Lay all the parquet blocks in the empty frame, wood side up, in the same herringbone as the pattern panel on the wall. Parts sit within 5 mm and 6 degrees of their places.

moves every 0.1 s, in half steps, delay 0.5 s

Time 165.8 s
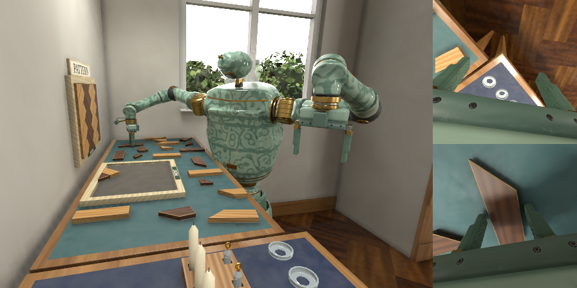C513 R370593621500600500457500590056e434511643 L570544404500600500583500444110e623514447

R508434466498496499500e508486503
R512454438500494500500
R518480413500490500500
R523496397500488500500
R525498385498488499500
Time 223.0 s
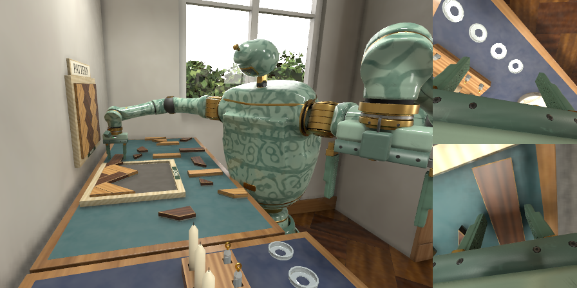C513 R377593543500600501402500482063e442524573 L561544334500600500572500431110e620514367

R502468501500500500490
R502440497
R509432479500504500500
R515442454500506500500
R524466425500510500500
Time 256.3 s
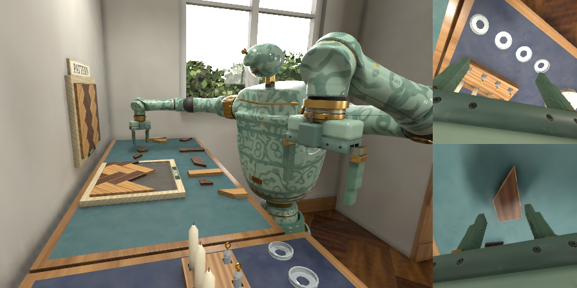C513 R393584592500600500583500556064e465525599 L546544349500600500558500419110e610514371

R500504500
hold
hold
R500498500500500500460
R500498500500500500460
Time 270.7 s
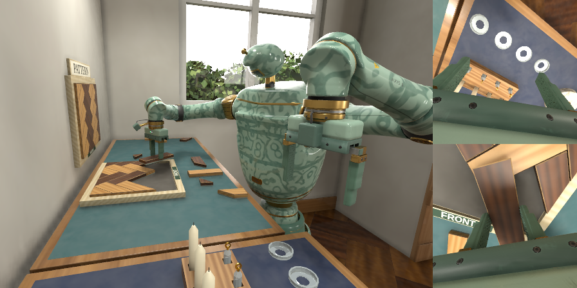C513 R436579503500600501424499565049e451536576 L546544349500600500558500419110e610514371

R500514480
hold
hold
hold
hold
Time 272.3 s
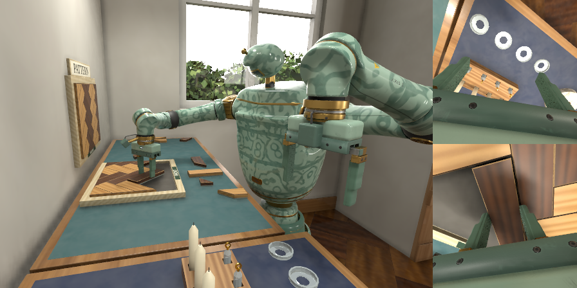C513 R433588475499600501414498550049e446541546 L546544349500600500558500419110e610514371

hold
R499500502500500500515
hold
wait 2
R502486501
R502466501
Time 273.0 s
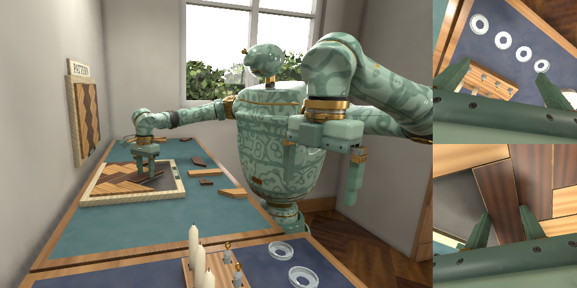C513 R433588474499600500414499550049e446541545 L546544349500600500558500419110e610514371

R514456495500502500500
R535456484500506500500
R561468473500512500500
R584484466500518500500e501496466
R603496458501520498500e504496455
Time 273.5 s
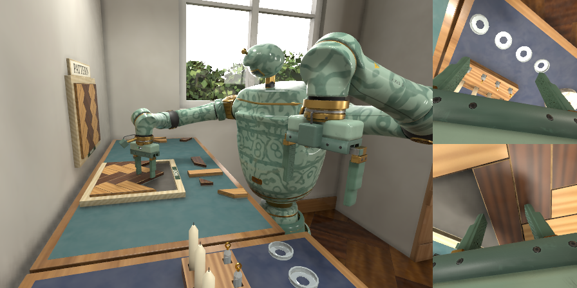C513 R432588475499600500414499551064e446540546 L546544349500600500558500419110e610514371

R612498452500522497500e506500442
R619498450498522499500e511500433
R620500448500524500500e517504422
R620500448501524498500e524500413
R619500450500524497500e531504413
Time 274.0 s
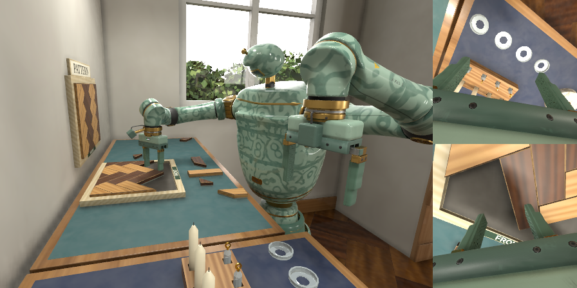C513 R441579470498600500417499556064e445536541 L546544349500600500558500419110e610514371

R619498450500524497500e537498412
R619500450500524497500
R616500450498522499500e552500412
R609498453498522499500e556496420
R592500462498518499500
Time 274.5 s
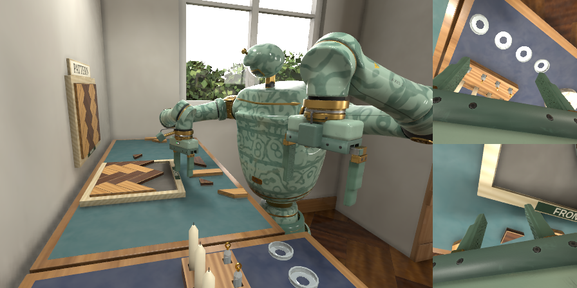C513 R475579456499600501432498574064e449536521 L546544349500600500558500419110e610514371

R572508472500514497500
R545510481501510498500
R519504492e511498486
R504500498e500494497
hold
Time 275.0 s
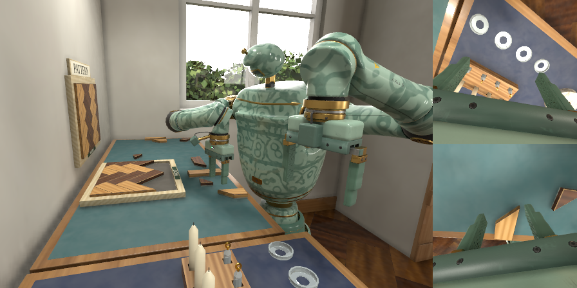C513 R506579442499600500450499586064e462536498 L546544349500600500558500419110e610514371

hold
B499497499
B497489495
B494476489
B491464483
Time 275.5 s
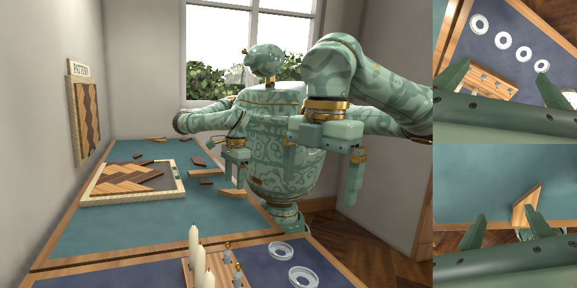C513 R517581438499600501456499590064e469536490 L546544349500600500558500419110e610514371

B488455479
B486449477
B484445475
B484444474
B485446475
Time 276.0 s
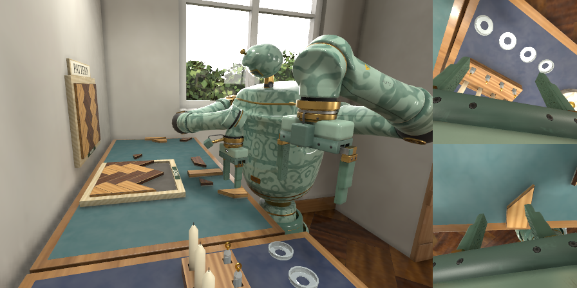C513 R514581442499600501458499591064e466536497 L542545354500600501557501418110e606514376

B487451478
B489459481
B492469486
B495481491
R502500497500500500500
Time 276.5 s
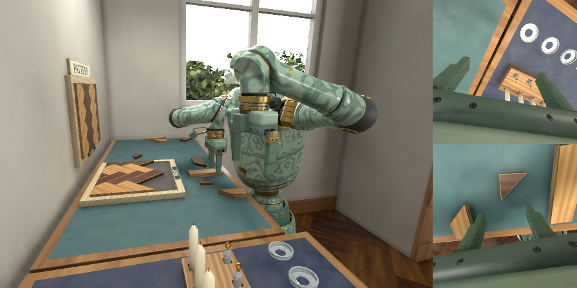C513 R499581476500600500466499594064e457536534 L519544385500600500550500413110e585514401

hold
hold
hold
hold
hold
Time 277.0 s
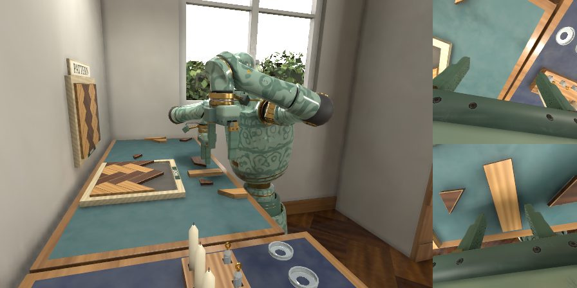C513 R490580500500600500471500596064e451536561 L505544408500600500544500410110e571514420

hold
R500534500502502501500
R500566500e503526502
R500564500e502522504
R499540502
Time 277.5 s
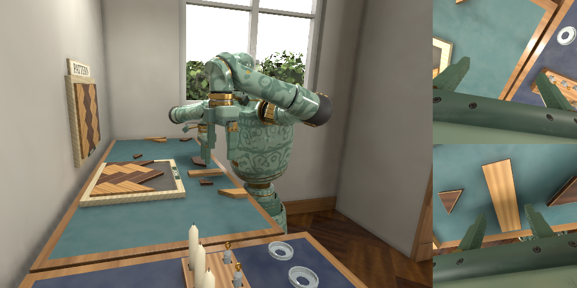C513 R490580501500600500472500596064e451536561 L504544409500600500544500410110e571514420

R499518502
hold
R502500501
hold
hold
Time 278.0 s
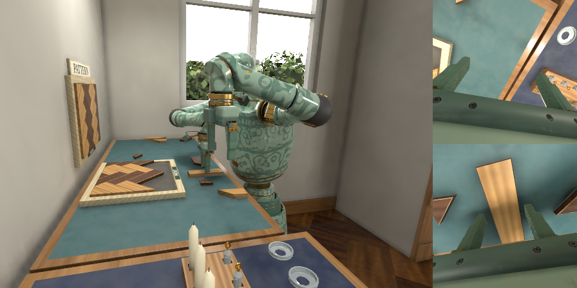C513 R490591500499600501472499596064e452540561 L504544409500600500544500410110e571514420

hold
R500498500500502500460
R500498500500502500460
R500500500500500500460
R502500501500500500490
R502482501499500502490
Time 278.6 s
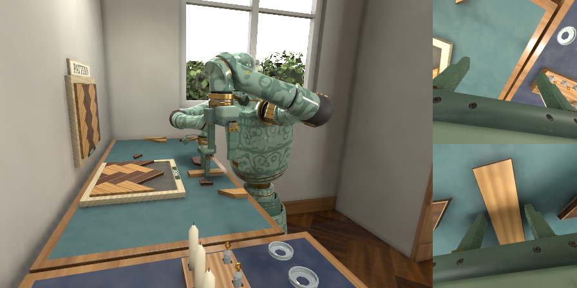C513 R490593501499600501472499596064e452542562 L504544409500600500544500410110e571514420

R502454501499498502490
R487434500500504500500
R463434502500516500500
R429452504500530500500
R396476504500544500500
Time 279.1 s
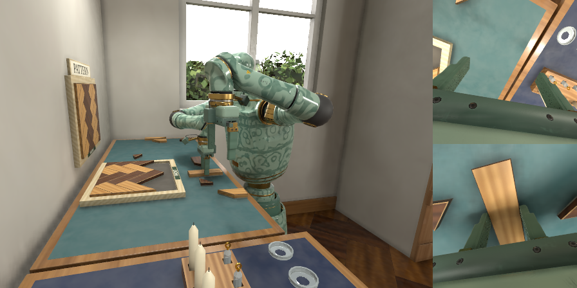C513 R490593501499600501473499596049e452542562 L504544409500600500544500410110e571514420

R376492504500552500500
R371498505500554500500
R370500506500554500500
R370504506500554500500e490504523
R384512504500548503500e497510510
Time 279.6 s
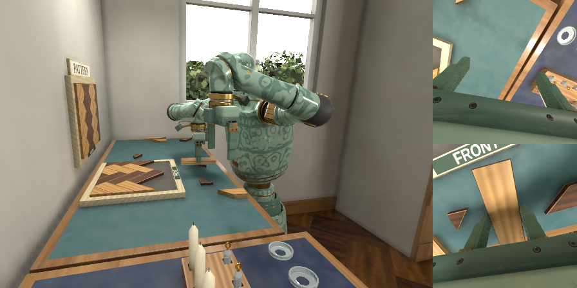C513 R479579501499600501489499599049e448533564 L504544409500600500544500410110e571514420

R415524503500536503500
R449522501500522503500
R479512501499510502500
hold
hold
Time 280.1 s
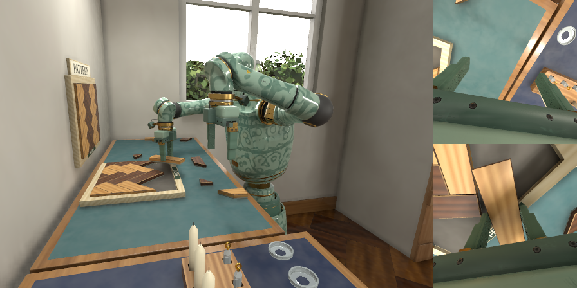C513 R448579502501600501533499594049e443532574 L504544409500600500544500410110e571514420

hold
R503504500
R503510500500502500500
R502516501
R500516500
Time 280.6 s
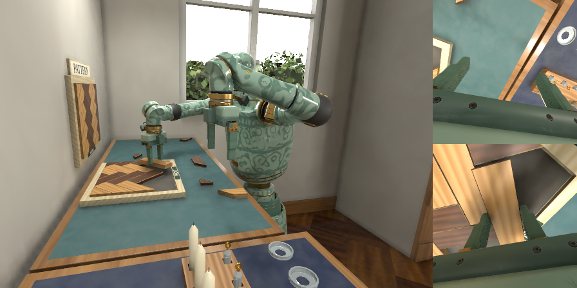C513 R435583503500600501551500586049e443534574 L504544409500600500544500410110e571514420

R494510498
R491502496
R494500495
hold
R497504498
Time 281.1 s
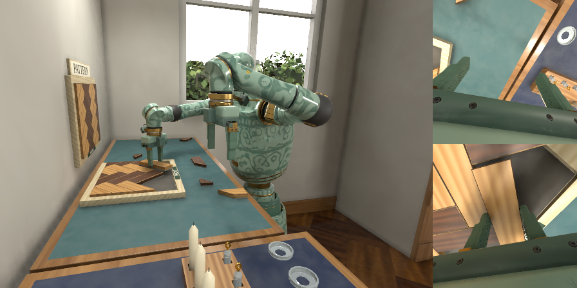C513 R435586503500600501551500586049e443536574 L504544409500600500544500410110e571514420

R497506498
R497506498
R500504497
hold
hold
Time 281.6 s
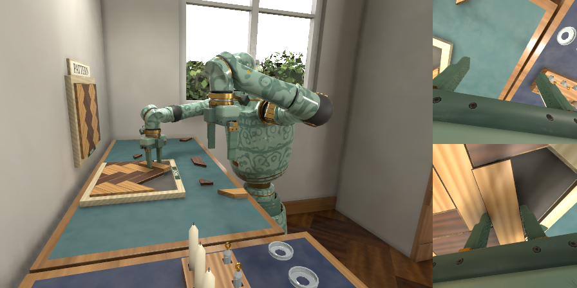C513 R434587502500600501551499586049e444536573 L504544409500600500544500410110e571514420

hold
R500498500500500500500
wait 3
R502498501
hold
hold
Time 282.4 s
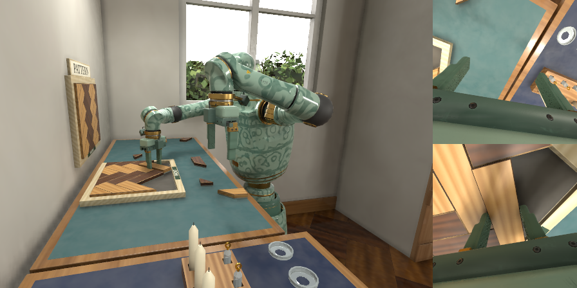C513 R434588502500600501551499586049e444537573 L504544409500600500544500410110e571514420

R500498500
R500498500500500500515
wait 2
R502500501
R502494501
R500476500499500502500
R499460502499498502500
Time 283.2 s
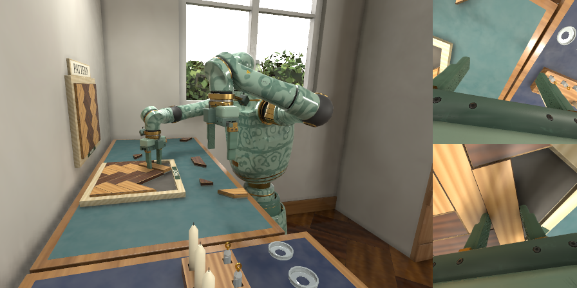C513 R434588502500600501551499586049e444537574 L504544409500600500544500410110e571514420

R500456523500492500500
R500462550500486500500
R497476580500478500500
R500492603500470500500
R501498617500466500500
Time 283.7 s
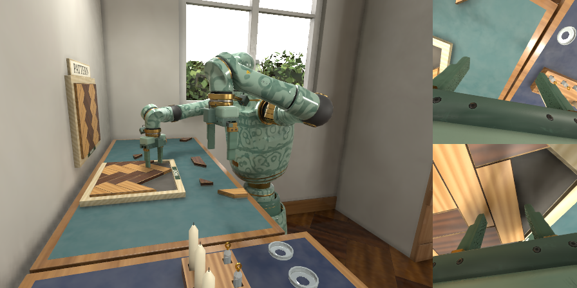C513 R434586502500600501551499586064e444536574 L504544409500600500544500410110e571514420

R503500625500462500500
R503500628500462500500
R505500629503462500500
R505500629503462500500
R505500629501462498500
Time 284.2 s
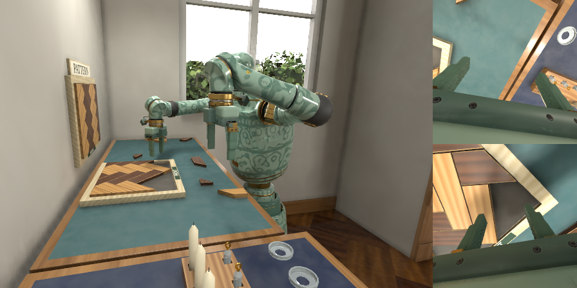C513 R433579517499600500537500593064e438532590 L504544409500600500544500410110e571514420

R507500629501462498500
R507500629502462501500
R510500628502462501500
R510500628503462500500
R510500628503462500500
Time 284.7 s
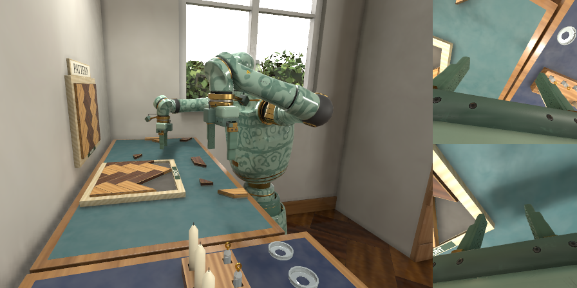C513 R434579554499600500499500600064e437530623 L504544409500600500544500410110e571514420

R511500627501462498500
R514500627501462498500
R514500627502462501500
R514500627502462501500
R515498625503462500500
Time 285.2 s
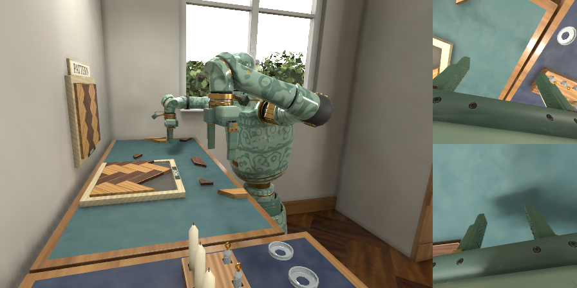C513 R436578585499600500469500595064e453526656 L504544409500600500544500410110e571514420

R515498625503464500500
R515500622503464500500e599482525
R516500621500462500500e593482516
R517500619500462500500e582480507
R515504612503464500500e568482504
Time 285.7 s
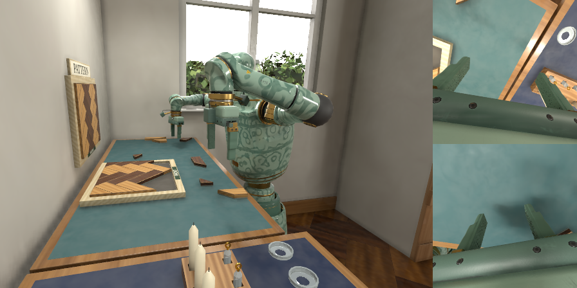C513 R439579618499600499438500578064e482522678 L504544409500600500544500410110e571514420

R512510600502468501500
R512522580502476501500
R509526557503482500500
R505516529
R501504508
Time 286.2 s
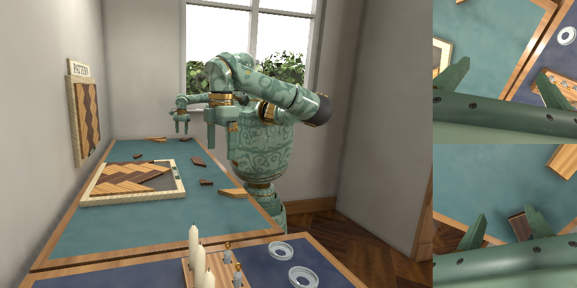C513 R444579654500600499413500550064e508516684 L504544409500600500544500410110e571514420

R500500500500500500500
hold
hold
hold
R502502501
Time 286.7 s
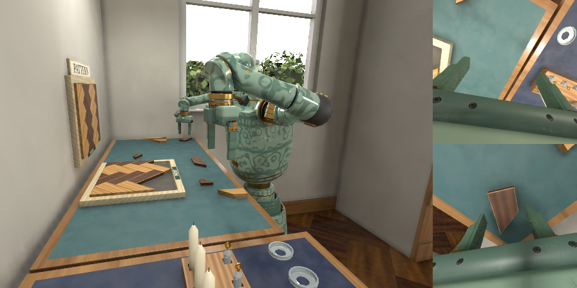C513 R447583670500600500406500534064e516514684 L504544409500600500544500410110e571514420

R503520502
R504538505502500501500
R502542504e499516502
R502534501
R500518500
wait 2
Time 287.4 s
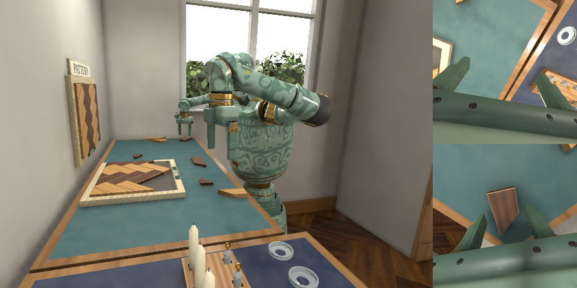C513 R447585670500600500406500534064e516514684 L504544409500600500544500410110e571514420

R501500498500500500460
R501500498500500500460
R500498500500500500460
R502498501500500500490
R502494501500500500490
R502468501500500500490
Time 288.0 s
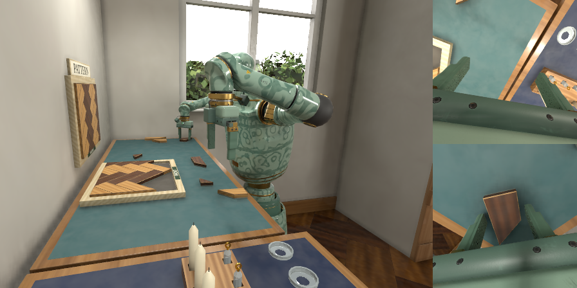C513 R447593670500600501406499534064e515517685 L504544409500600500544500410110e571514420

R501442496
R499434474500502500500e506486499
R496444449e492496501
R492468421500502500500e472504501
R491490400500504500500e450510500
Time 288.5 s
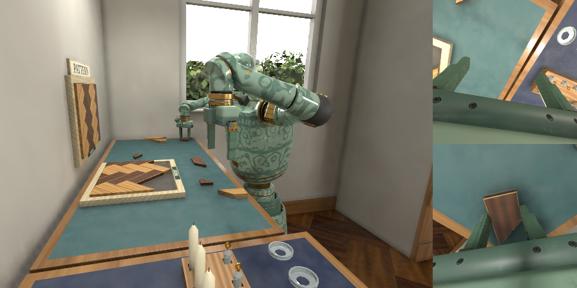C513 R447591670500600501406499534048e515516685 L504544409500600500544500410110e571514420

R489500383500504500500e431518498
R486500373497504500500e415522493
R487500369497504500500e401522485
R489500369498504499500e388524475
R488500370500504500500
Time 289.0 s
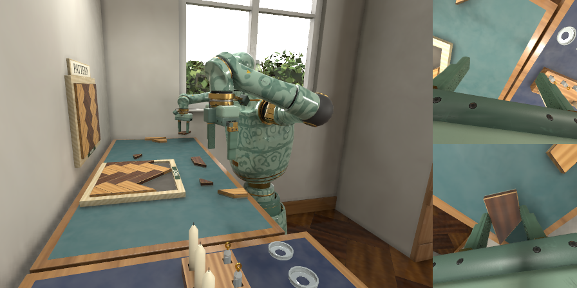C513 R446579657499600501407499536048e514514684 L504544409500600500544500410110e571514420

R487500369499506502500
R487502369497506500500
R487500369
R487498369498504499500
R487498369e398518392
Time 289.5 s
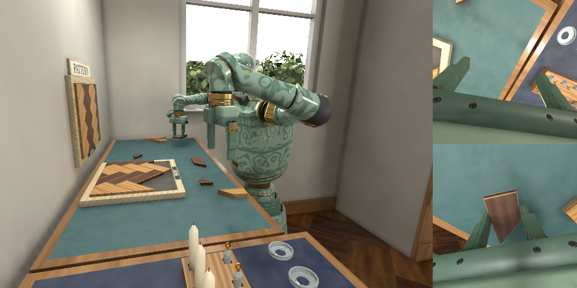C513 R442578623500600502408499539048e490520681 L504544409500600500544500410110e571514420

R487500369497504500500
R487500369499506502500
R488498370499506502500
R487498372497504500500
R485498371497504500500
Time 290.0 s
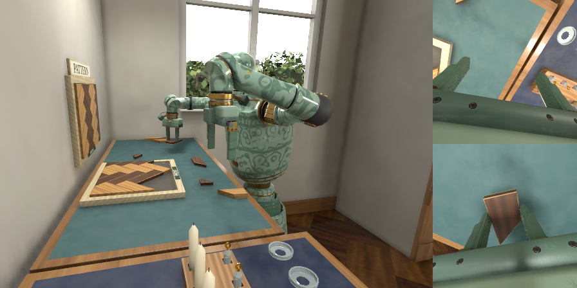C513 R439579588500600502410499544048e457527661 L504544409500600500544500410110e571514420

R485500371497504500500
R488500377499504502500
R488504390499504502500
R490514412
R491524436497502500500
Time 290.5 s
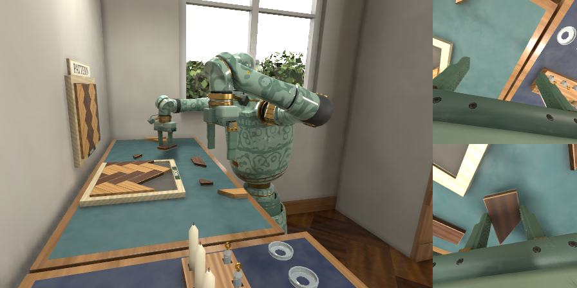C513 R435579553499600501412499548048e438530628 L504544409500600500544500410110e571514420

R493518467
hold
R498500503
hold
hold
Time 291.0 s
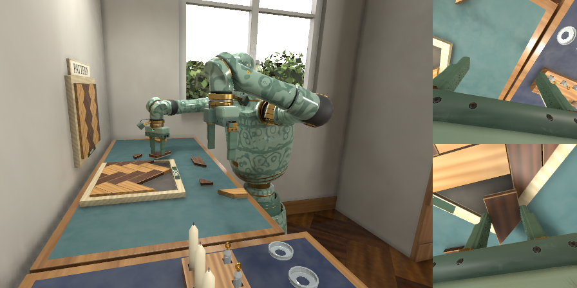C513 R432581524499600502414498550048e436530597 L504544409500600500544500410110e571514420

hold
R500506503
R500512503500498500500
R500518503
R499518502
R494510501
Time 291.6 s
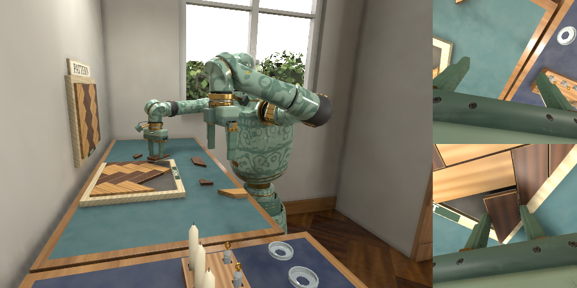C513 R431582521499600501414498551048e437531593 L504544409500600500544500410110e571514420

R488502499
hold
R497500500
R498504499
R498510499
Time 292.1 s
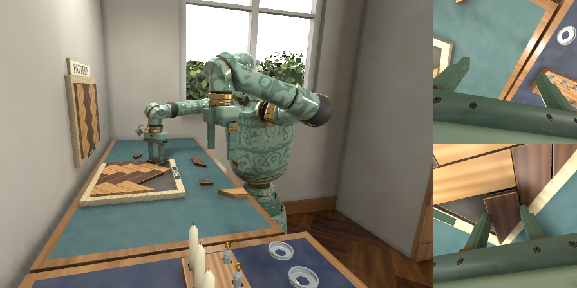C513 R431586522499600501413499550048e437533594 L504544409500600500544500410110e571514420

R500510500
R500506500
hold
hold
hold
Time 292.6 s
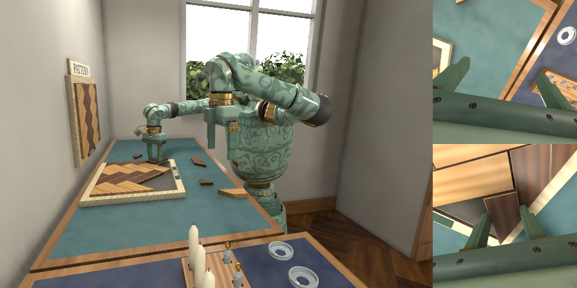C513 R430587521499600501413499550048e437534593 L504544409500600500544500410110e571514420

R500498500500500500515
hold
hold
hold
R502488501
R502468501
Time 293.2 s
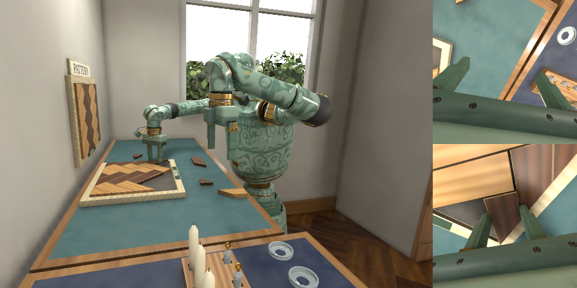C513 R430588521499600501413499550048e437535593 L504544409500600500544500410110e571514420

R499454514500502500500
R495456536500506500500e495482534
R490468566500510500500
R485486592500514500500
R483496611500518500500
